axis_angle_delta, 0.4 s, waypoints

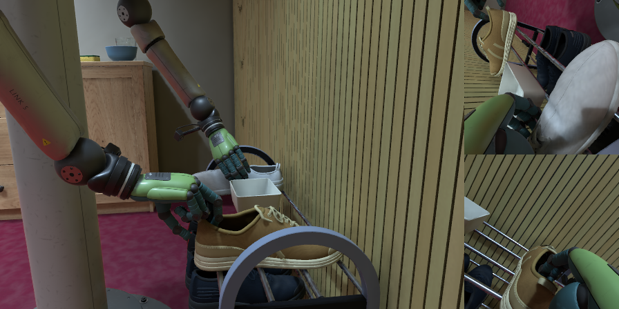R 354 -97 470, 36 21 -91, 86 29 41, 37, tips 15 21 124, 23 72 125, 7 73 125, -10 40 66, -21 39 59. L 339 301 444, 47 27 -84, -27 95 15, 53, tips 15 -11 125, 21 -83 125, 4 -76 125, -13 -74 122, -28 -76 110. Camera 536 -641 727, -21 95 -22, 98 21 -2

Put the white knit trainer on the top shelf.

right position: -0.4 -0.7 5.2; rotation: 0.06 -0.95 -0.30 1.0; gripper: 3.7; thumb: 0.0 0.0 0.0; index: 0.0 0.0 0.0; middle: 0.0 0.0 0.0; ring: 0.0 0.0 -0.1; little: 0.0 0.0 0.0
left position: 0.0 0.0 0.0; rotation: 0.91 0.39 -0.14 0.1; gripper: 3.9; thumb: 0.3 -3.7 -0.9; index: -0.1 2.2 -0.3; middle: 0.0 1.2 -0.3; ring: 0.0 0.0 0.0; little: 0.0 0.0 0.0
